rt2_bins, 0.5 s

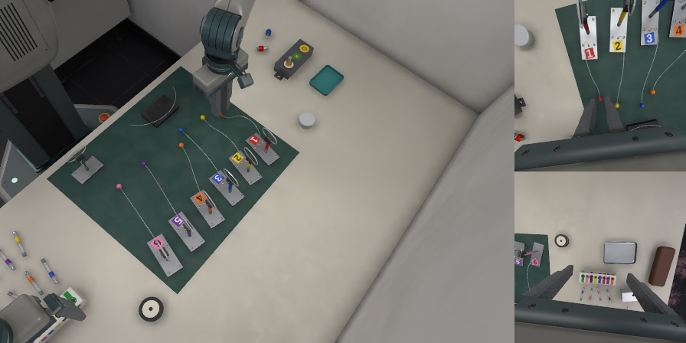R 669 -272 150, 0 0 -100, 0 -100 0, 128. L 476 314 35, 0 -1 -100, 1 -100 1, 21. Camera 881 -82 869, -23 36 -90, 72 69 9

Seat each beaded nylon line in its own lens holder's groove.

0 128 128 128 128 128 128 0 129 128 115 128 128 128 214
